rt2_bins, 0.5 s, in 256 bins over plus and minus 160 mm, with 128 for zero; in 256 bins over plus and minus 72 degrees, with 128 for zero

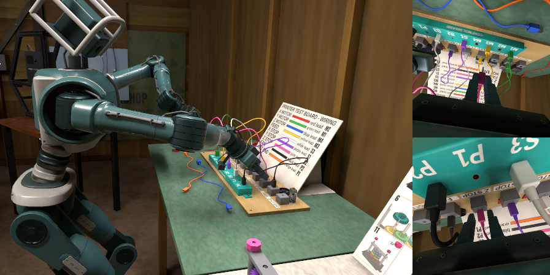R 646 -139 60, 71 0 -70, 0 100 0, 26. L 494 61 166, 78 -1 -63, 1 100 0, 13. Base. Camera 169 -1109 467, 25 93 -25, 97 -25 3

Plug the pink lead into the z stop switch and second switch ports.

0 95 128 165 128 128 128 195 128 128 128 128 128 128 255 128 128 128
